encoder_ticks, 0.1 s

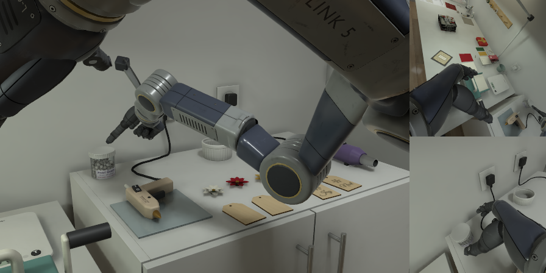R joints 37 38 -17 69 -23 -58 101, 623 -552 122, 73 -12 -68, -16 -99 0, 88, tips 15 -5 124, 24 99 126, 6 98 125, -10 40 66, -21 39 60. L joints -84 74 64 131 -46 -91 30, 436 10 334, 33 -79 -52, -81 -52 27, 96, tips 15 12 123, 21 -106 124, 4 -106 125, -13 -107 122, -28 -104 102. Torso joints 581. Camera 207 322 386, 23 -93 -28, -97 -24 -1
2468,2480,1855,2835,1781,1385,3194,88,15,-5,124,24,99,126,6,98,125,-10,40,66,-21,39,60,1096,2895,2771,3535,1524,1013,2393,96,15,12,123,21,-106,124,4,-106,125,-13,-107,122,-28,-104,102,581

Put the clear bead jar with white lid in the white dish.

2449,2507,1857,2760,1760,1415,3236,88,15,-4,124,24,99,125,6,98,126,-10,40,66,-21,39,60,1096,2895,2771,3536,1524,1012,2392,96,15,12,123,21,-106,124,4,-106,125,-13,-107,122,-28,-104,102,581
